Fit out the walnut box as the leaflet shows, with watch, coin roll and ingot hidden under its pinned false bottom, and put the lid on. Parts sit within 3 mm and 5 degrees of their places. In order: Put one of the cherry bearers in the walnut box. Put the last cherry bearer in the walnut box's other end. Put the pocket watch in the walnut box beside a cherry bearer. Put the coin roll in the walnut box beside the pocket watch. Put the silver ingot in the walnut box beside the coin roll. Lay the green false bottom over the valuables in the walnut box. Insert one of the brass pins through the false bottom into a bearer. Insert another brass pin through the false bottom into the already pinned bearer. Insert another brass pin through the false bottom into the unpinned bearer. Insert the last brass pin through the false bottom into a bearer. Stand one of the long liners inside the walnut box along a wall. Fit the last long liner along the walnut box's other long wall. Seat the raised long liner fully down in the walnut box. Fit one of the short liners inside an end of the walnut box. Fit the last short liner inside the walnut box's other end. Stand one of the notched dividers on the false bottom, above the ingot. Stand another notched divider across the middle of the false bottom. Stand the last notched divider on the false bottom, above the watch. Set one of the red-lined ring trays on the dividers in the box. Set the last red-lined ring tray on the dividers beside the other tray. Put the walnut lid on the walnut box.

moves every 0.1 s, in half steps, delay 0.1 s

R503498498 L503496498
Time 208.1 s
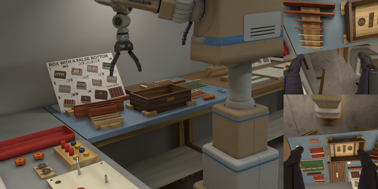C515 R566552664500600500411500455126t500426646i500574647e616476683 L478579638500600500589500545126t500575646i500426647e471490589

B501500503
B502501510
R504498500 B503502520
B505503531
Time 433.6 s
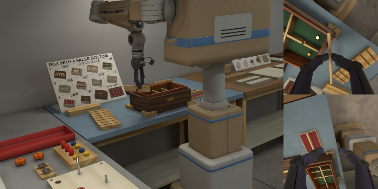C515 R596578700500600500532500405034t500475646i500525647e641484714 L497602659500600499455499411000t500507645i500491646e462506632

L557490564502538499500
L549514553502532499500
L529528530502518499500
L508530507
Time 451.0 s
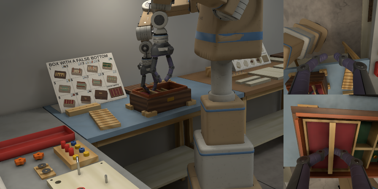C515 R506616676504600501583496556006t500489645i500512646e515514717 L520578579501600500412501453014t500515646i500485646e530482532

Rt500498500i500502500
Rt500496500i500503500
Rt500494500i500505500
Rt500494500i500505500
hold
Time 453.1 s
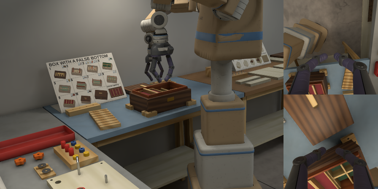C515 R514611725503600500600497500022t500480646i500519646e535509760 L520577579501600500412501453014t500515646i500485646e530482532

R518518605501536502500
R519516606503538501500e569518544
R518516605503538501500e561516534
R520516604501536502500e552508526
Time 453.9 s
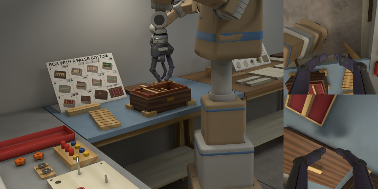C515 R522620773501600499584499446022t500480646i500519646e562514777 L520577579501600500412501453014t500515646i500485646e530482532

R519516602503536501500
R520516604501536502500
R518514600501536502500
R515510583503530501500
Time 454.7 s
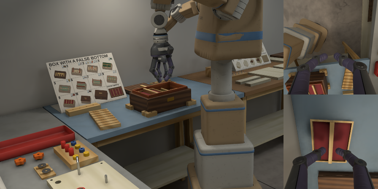C515 R527626808500600500555500417022t500480646i500519646e559522775 L520577579501600500412501453014t500515646i500485646e530482532

R502496499500500500500
hold
hold
hold
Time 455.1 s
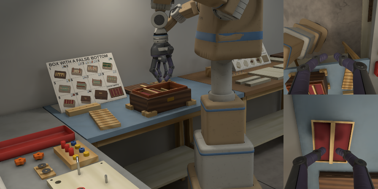C515 R527626808500600500555500417022t500480646i500519646e559522774 L520577579501600500412501453014t500515646i500485646e530482532

hold
hold
R501496495
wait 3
R504506495
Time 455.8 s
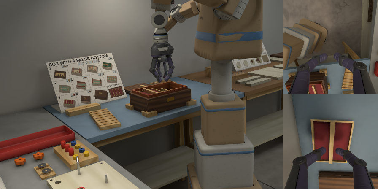C515 R527626808500600500555500417022t500480646i500519646e559522774 L520577579501600500412501453014t500515646i500485646e530482532

R504520495
R502528496
R503528498
R503524498
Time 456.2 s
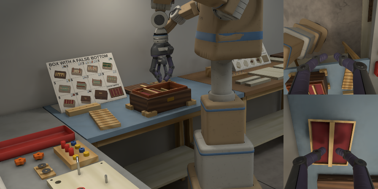C515 R527631807500600500555500417022t500480646i500519646e557527772 L520577579501600500412501453014t500515646i500485646e530482532

R502518496
R502508496
hold
hold
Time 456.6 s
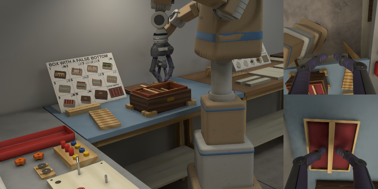C515 R527635807500600500555500417022t500480646i500519646e556530771 L520577579501600500412501453014t500515646i500485646e530482532

hold
hold
hold
R502494499
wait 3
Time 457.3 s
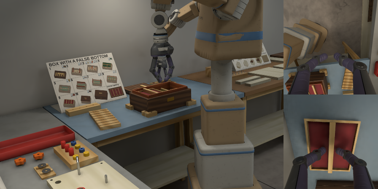C515 R527635807500600500555500417022t500480646i500519646e556530771 L520577579501600500412501453014t500515646i500485646e530482532

Rt500506500i500495500
hold
Rt500506500i500495500
Rt500506500i500495500
Rt500506500i500495500
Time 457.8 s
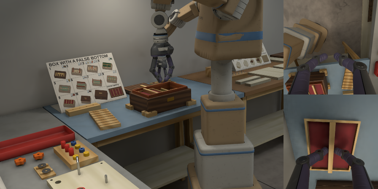C515 R527635807500600500555500417011t500487646i500514647e556530771 L520577579501600500412501453014t500515646i500485646e530482532

Rt500502499i500499499
Rt500512494i500483492
Rt500522487i500468481
Rt500529482i500459472
hold
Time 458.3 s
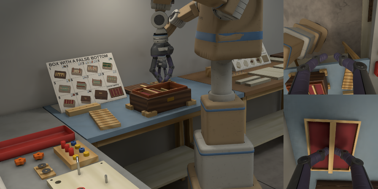C515 R527635807500600500555500417005t500491645i500512646e556530771 L520577579501600500412501453014t500515646i500485646e530482532

R501488497t500527483
R501474497
R504452491500498500500
R505424481500494500500
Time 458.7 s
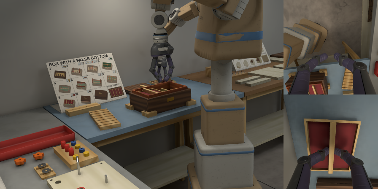C515 R527632807500600500556500417005t500491645i500512646e556528772 L520577579501600500412501453014t500515646i500485646e530482532

R505420456500484500500
R506440425500472500500
R507458404499462498500
R508470397499460498500
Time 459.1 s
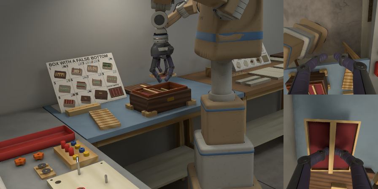C515 R528617793500600501570501429005t500491645i500512646e570514779 L520577579501600500412501453014t500515646i500485646e530482532

R507474390497458499500
R506476393497458499500
R508476392499458498500
R507476395499458498500
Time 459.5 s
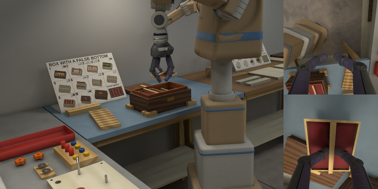C515 R529612770500600501589501455005t500491645i500512646e573513780 L520577579501600500412501453014t500515646i500485646e530482532

R507476395497458499500
R507476390497458499500
R506476393499458498500e440494484
R507478395499460498500e429490476
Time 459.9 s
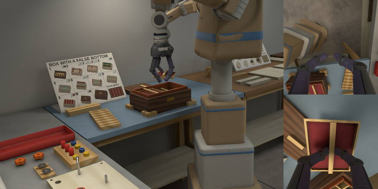C515 R529608749500600500598501482005t500491645i500512646e568513779 L520577579501600500412501453014t500515646i500485646e530482533

R507476395499460498500
R508476392497458499500
R507476395497458499500
R508476392500458500500e397482428
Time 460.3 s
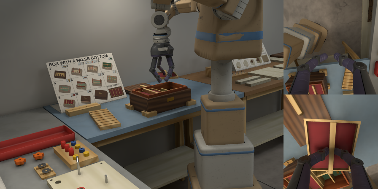C515 R530604727500600500599500513005t500491645i500512646e551511772 L520577579501600500412501453014t500515646i500485646e530482533

R508476392500458500500e396470410 Le500502500
R508476392499458498500e406470395
R506490402499462498500e424478398
R506512414500466500500e439498406
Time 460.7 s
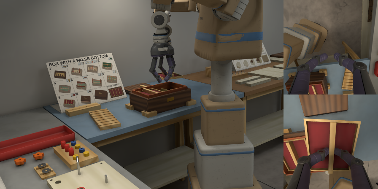C515 R531600701500600500589500546005t500491645i500512646e525506747 L520578579501600500412501453014t500515646i500485646e530482533

R505530440500476500500e462520430 Le498504501
R505536472
R502526496497498499500
hold
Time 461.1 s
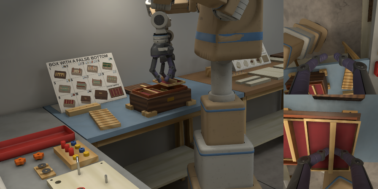C515 R531607693500600501583499556005t500491645i500512646e520511737 L520578579501600500412501453014t500515646i500485646e530483532

hold
hold
hold
hold
R503498501
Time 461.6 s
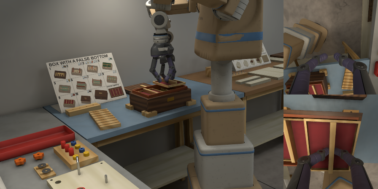C515 R531607693500600500583500556005t500491645i500512646e520511738 L520578579501600500412501453014t500515646i500485646e530483532

R504500502
hold
hold
Rt500526485i500459472
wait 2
R499502498502500499500
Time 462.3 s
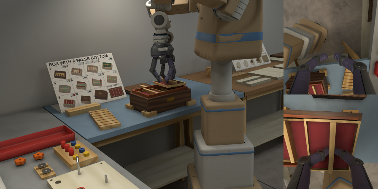C515 R532607694500600500583500556005t500491645i500512646e520511738 L520578579501600500412501453014t500515646i500485646e530483532

R499508498502498496500
R499514498502498496500
R500518500
R503524501
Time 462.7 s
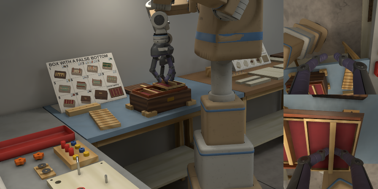C515 R531610693502600501582497557005t500491645i500512646e520514737 L520578579501600500412501453014t500515646i500485646e530483532

R503528501
R503522501
R503514501
hold
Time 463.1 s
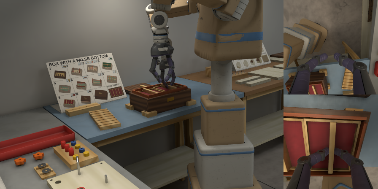C515 R531616693503600501582497557005t500491645i500512646e520518737 L520578579501600500412501453014t500515646i500485646e530483532

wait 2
Rt500514493i500477488
Rt500499500i500499500
Rt500498500i500502500
Rt500496500i500504500
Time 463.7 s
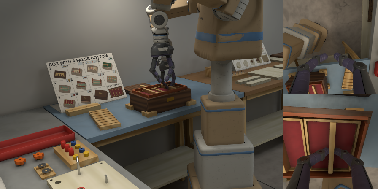C515 R531616693502600501582497557009t500489645i500514646e520518737 L520578579501600500412501453014t500515646i500485646e530483532

Rt500489500i500509500
Rt500488500i500510500
R502498499t500492500i500506500
Ri500502500
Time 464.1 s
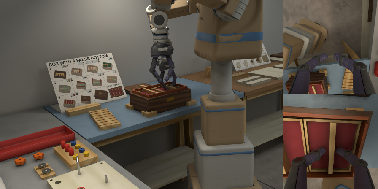C515 R531616693502600501582497557030t500477645i500523646e520518737 L520578579501600500412501453014t500515646i500485646e530483532

R503492501t500500501
R503482501
R503466501
R503450501
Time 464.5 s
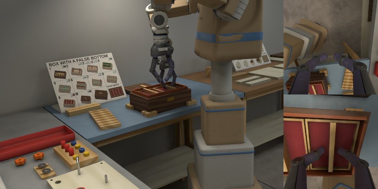C515 R531613693502600501582497557030t500477646i500523646e520516737 L520578579501600500412501453014t500515646i500485646e530483532

R492448518
R473458550
R459482574e541470576
R452506590
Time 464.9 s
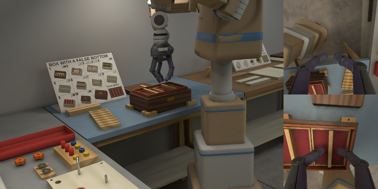C515 R526605703502600501582497557030t500477646i500523646e525508748 L520578579501600500412501453014t500515646i500485646e530483532

R448522594499500503500
R451526595
R451524592
R450524593
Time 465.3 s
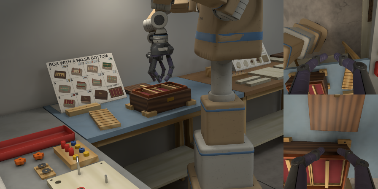C515 R516610721502600500583498556030t500477646i500523646e534509759 L520577579501600500412501453014t500515646i500485646e530483532

R447524592
R450524591500500504500
R452524590
R452524590
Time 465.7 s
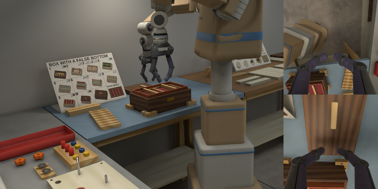C515 R504616742501600500583499556030t500477646i500523646e540512764 L520577579501600500412501453014t500515646i500485646e530483532

R459518574
R470512552
R484506525
R495500507
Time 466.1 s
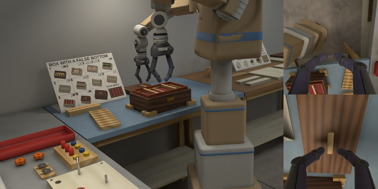C515 R496620756501600500583500556030t500477646i500523646e538515762 L520577579501600500412501453014t500515646i500485646e530483532

R502496499501502502500
hold
hold
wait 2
R502496496
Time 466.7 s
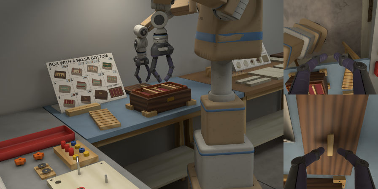C515 R495620757500600500583500556030t500477646i500523646e538515762 L520577579501600500412501453014t500515646i500485646e530483532

R501496495
hold
hold
hold
R503508498
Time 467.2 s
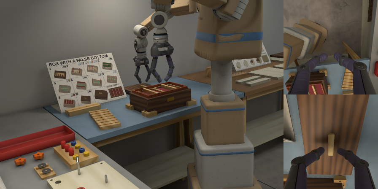C515 R495620756500600500583500556030t500477646i500523646e538515762 L520577579501600500412501453014t500515646i500485646e530483532

R503522498
R503528498
R502528499
R503526501
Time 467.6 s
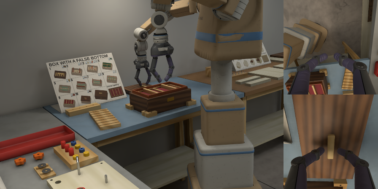C515 R495625756500600500583500556030t500477646i500523646e537518761 L520577579501600500412501453014t500515646i500485646e530483532

R503520498
R503508498
hold
hold
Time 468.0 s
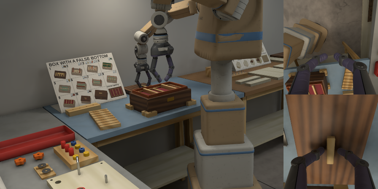C515 R496629757500600500583500556030t500477646i500523646e536521759 L520577579501600500412501453014t500515646i500485646e530483532

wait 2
Rt500506500i500496501
hold
Rt500506499i500495500
Rt500506500i500494500
Rt500505500i500494500
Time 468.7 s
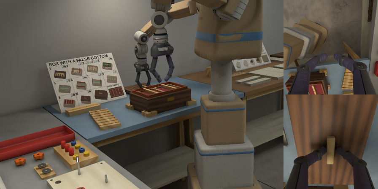C515 R495629757500600500583500556019t500483646i500519647e536521759 L520577579501600500412501453014t500515646i500485646e530483532

Rt500499500i500495500
Rt500502499i500498499
Rt500514494i500483492
Rt500526487i500468482
Rt500532481i500459473
